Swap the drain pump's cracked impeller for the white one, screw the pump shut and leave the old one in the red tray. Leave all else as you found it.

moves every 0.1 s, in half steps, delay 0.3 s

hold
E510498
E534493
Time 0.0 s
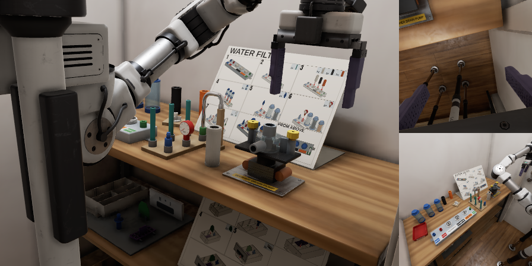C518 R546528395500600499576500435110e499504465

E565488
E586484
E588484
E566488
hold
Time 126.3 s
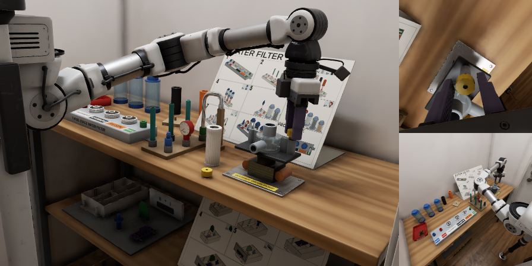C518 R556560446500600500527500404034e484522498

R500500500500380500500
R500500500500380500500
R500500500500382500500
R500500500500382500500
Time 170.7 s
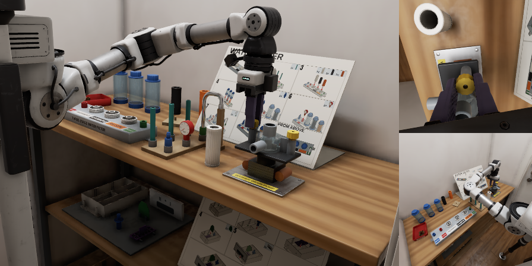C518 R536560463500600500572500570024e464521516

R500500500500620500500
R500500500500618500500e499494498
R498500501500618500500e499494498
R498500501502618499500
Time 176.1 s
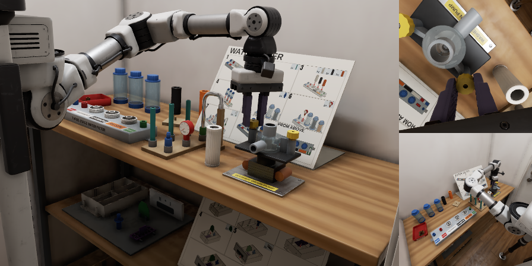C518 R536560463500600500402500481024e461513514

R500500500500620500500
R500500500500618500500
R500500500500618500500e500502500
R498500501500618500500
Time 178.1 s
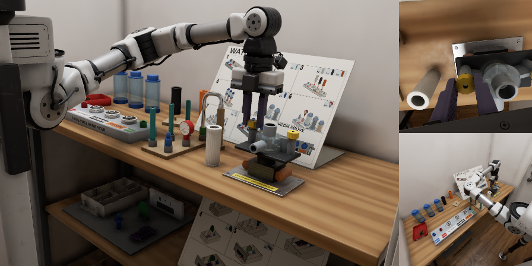C518 R536560463500600500577500437024e464521516

R498500501500596500510
R498500501500560500500
R500500500500526500500
hold
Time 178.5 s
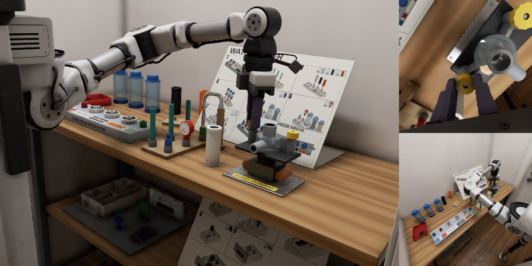C518 R536560463500600500501500400024e463520515

hold
hold
hold
hold
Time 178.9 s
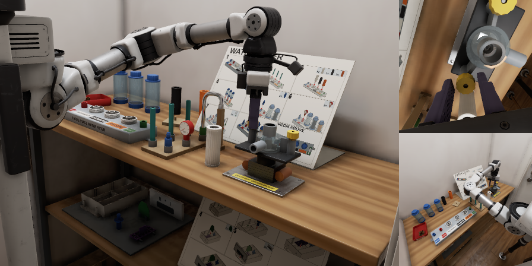C518 R536560463500600500490500401034e464521516

R500500500500472500500
R500500500500442500500
R498500501500412500500
R498500501500394500500
R499500498500384500500
R500500497500382500500
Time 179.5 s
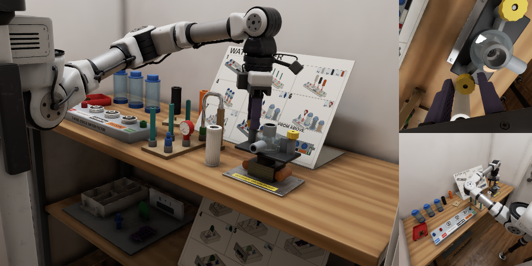C518 R536560463500600500516500401034e463518515

R500500500500382500500
R501500502500382500500e496490498
R500500500500380500500
R500500500500380500500e502508503
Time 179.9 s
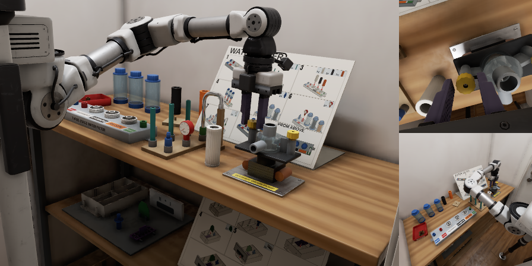C518 R535560463500600500583500444034e460512514

R500500500500382500500
R500500500500382500500e501506502
R500500500502382499500e500502500
R500500500502382499500e498500501
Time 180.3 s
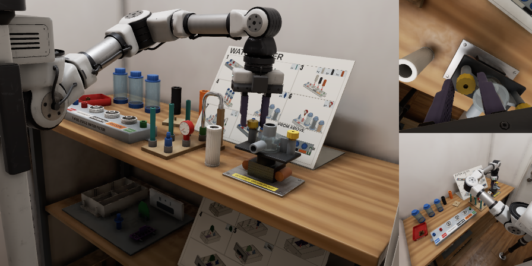C518 R535560463500600500599500514034e460511514

R500500500500382500500e498500501
R500500500500380500500e498502501
R500500500500380500500e502510503
R500500500500382500500
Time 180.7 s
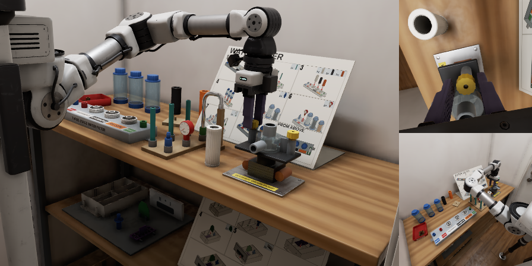C518 R536560463500600500557500582034e460512514

R500500500500382500500e501504502
R500500500502382499500e497498500
R500500500502382499500e501504502
R500500500500382500500e500498500
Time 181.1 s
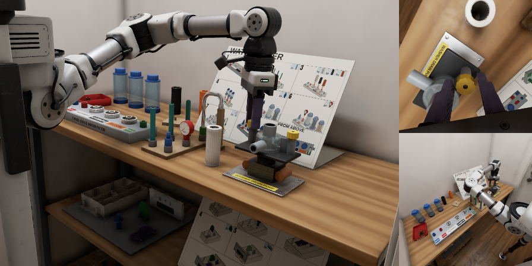C518 R536560463500600500477500597034e461512514

R500500500499382498500e499496498
R500500500500382500500e500502500
R500500500500390500500
R500500500500404500480e496486495
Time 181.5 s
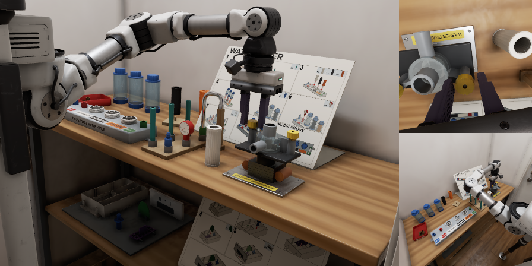C518 R536560463500600500408500539034e460512514

R500500500500440500500
R500500500500474500500
hold
hold
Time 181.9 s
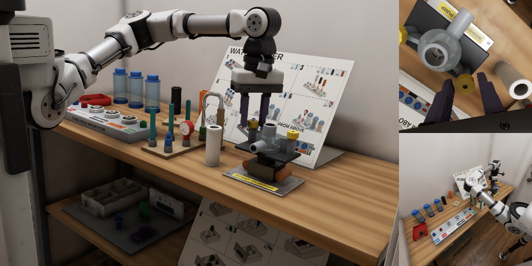C518 R535560463500600500405500468034e460510513

hold
hold
hold
R499500498500528500500
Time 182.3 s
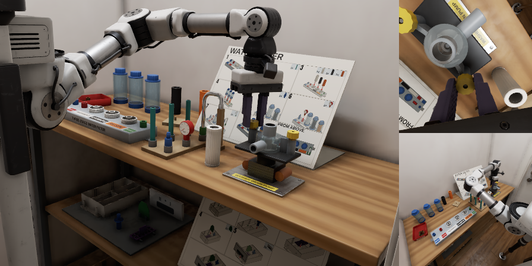C518 R536560463500600500407500463024e460510513

R499500498500560500500
R499500498500590500500
R500500500500608500500
R500500500500616500500
R498500501500620500500
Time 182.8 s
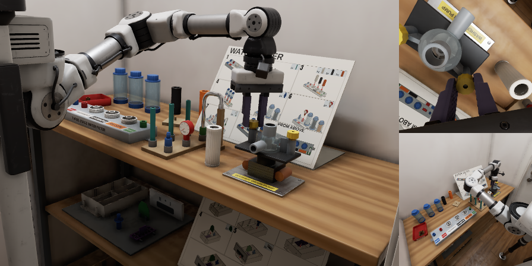C518 R536560463500600500400500498024e461513514

R498500501501620502500e514534505
R499500498501618502500
R499500498501618502500e503504500
R498500501500618500500
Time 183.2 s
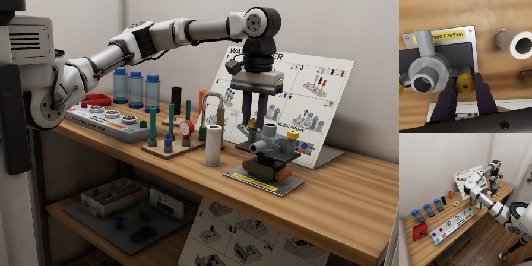C518 R536560463501600500424501565024e462517515

R498500501501618502500e504506499
R498500501501618502500e499496498
R500500500500620500500
R500500500500620500500e497494500
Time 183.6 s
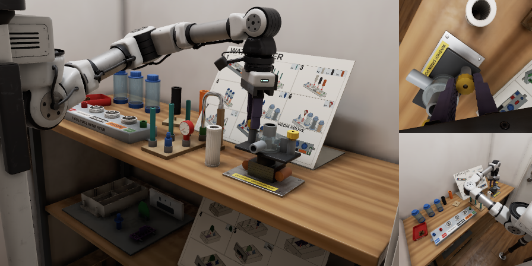C518 R536560463500600500507500600024e464522516

R498500501500618500500e497492500
R498500501500618500500
R498500501500618500500e497494500
R498500501500620500500
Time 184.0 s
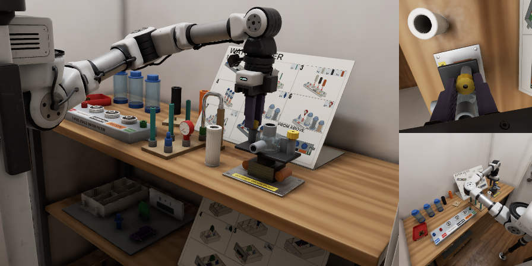C518 R536561463500600500572500570024e464521515

R500500500500618500500
R500500500500618500500e500498500
R500500500500618500500
R498500501500620500500e500500500
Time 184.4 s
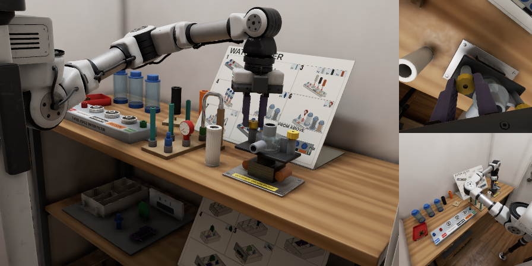C518 R536561463500600500600500493024e463520515

R498500501500620500500e497494500
R498500501500618500500
R500500500500608500500
R500500500500594500510
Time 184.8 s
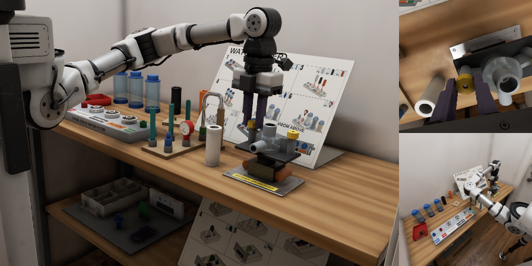C518 R536561463500600500562500422024e464521516

R500500500500560500500e500500500
R498500501500526500500
R498500501500506500500
R500500500
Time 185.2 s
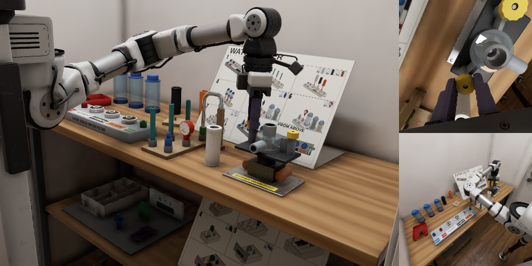C518 R536561463500600500495500400024e464523516

hold
hold
hold
hold
R500500500500472500500e496488498
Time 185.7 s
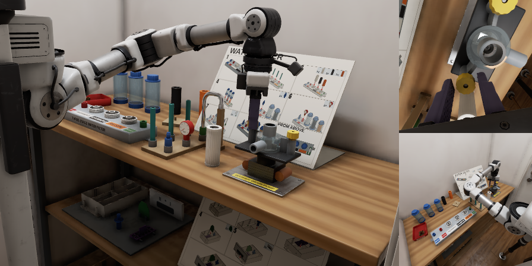C518 R535561463500600500490500401034e464522516

R500500500500442500500
R500500500500412500500
R500500500500394500500
R500500500500384500500
R500498500500382500500
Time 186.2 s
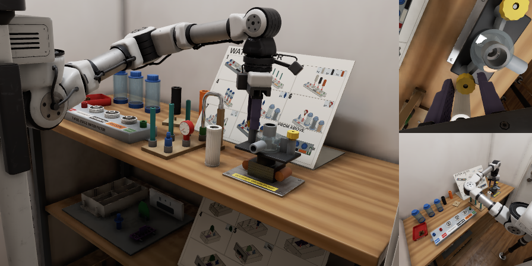C518 R535561463500600500516500401034e463519515

R500500500500380500500
R500500500500380500500e495484496
R500500500500382500500e496492498
R500500500499382498500e502510503
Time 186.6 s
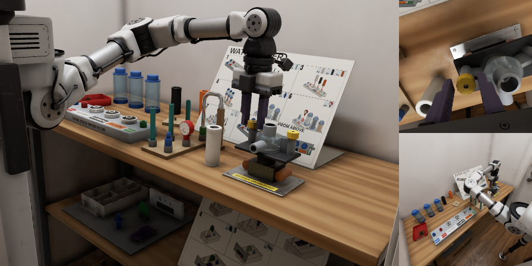C518 R535561463500600500576500435034e461514514

R500500500500382500500
R500500500500382500500e501504502
R500500500500382500500e500502500
R500500500500382500500e500500500
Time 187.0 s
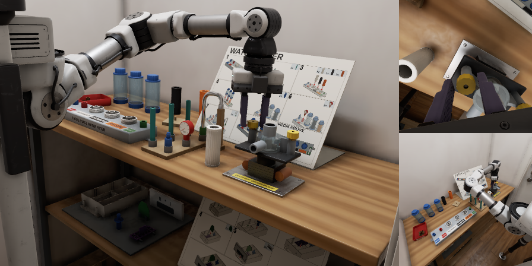C518 R536561463500600500597500524034e460512514

R500500500500382500500e500500500
R499500498502380499500e499494498
R500502500502380499500e501506502
R500498500500382500500
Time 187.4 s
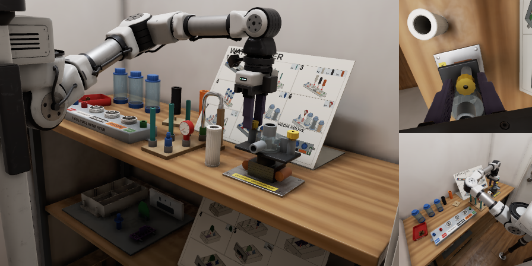C518 R535561463500600500557500582034e460512514

R500500500500382500500e500500500
R500498500500382500500e501502502
R500500500500382500500e498500501
R500500500500382500500e500502500
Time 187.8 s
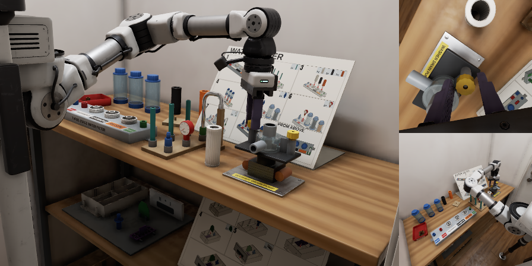C518 R535561463500600500467500594034e460511514

R500500500500380500500e499496498
R500500500500382500500e501506502
R500500500500390500500e500500500
R500502500500406500480
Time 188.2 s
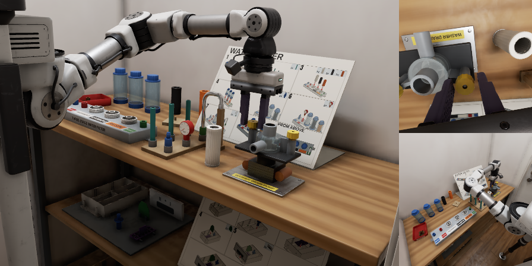C518 R535560463500600500412500548034e460512514

R500500500500440500500
R500500500500474500500
hold
hold
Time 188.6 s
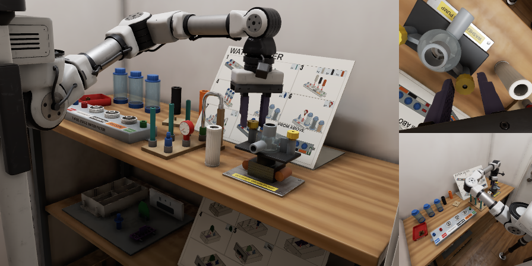C518 R535561463500600500405500468034e460510513

hold
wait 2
R500500500500528500500
R498500501501558502500
R498500501501588502500
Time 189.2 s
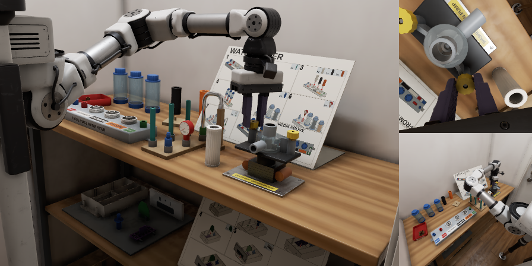C518 R536560463500600500407500463025e460510513

R498500501500606500500
R500500500500616500500e514540509
R500500500500620500500
R500500500500620500500
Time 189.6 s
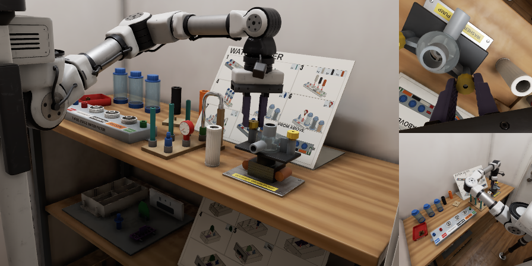C518 R536561463500600500400500498025e461513514

R498500501500618500500
R498500501500618500500e500502500
R498500501500618500500
R500500500500618500500e499492498
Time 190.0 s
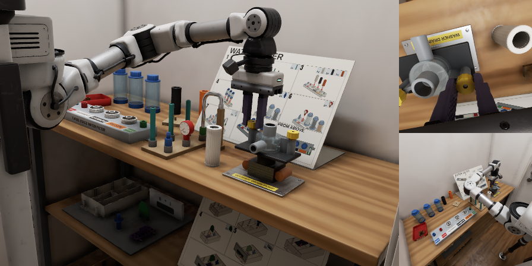C518 R536561463500600500439500579025e464521516

R500500500500618500500e499494498
R500500500500620500500
R498500501500620500500e500502500
R498500501500618500500e497494500
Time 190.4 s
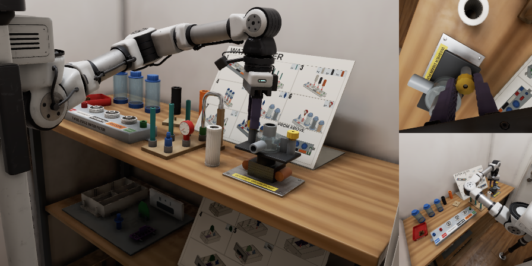C518 R536561463500600500517500599025e463520516

R498500501500618500500
R500500500500618500500e502498499
R500500500500618500500e500498500
R500500500500618500500e500500500
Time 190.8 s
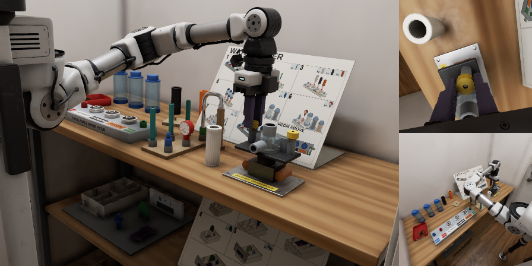C518 R536561463500600500584500553025e464521516

R498500501500620500500e497494500
R498500501500620500500
R498500501500618500500e501506502
R500500500500618500500e497494500
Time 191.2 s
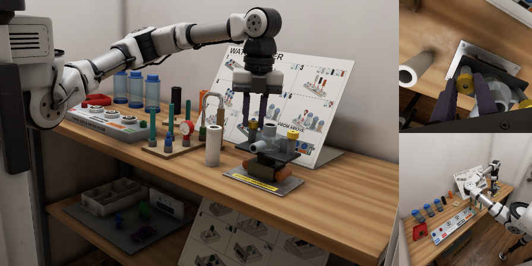C518 R536561463500600500596500473025e463521515

R499500498500618500500
R498500501500612500500
R498500501500600500500e497494500
R500500500500564500500
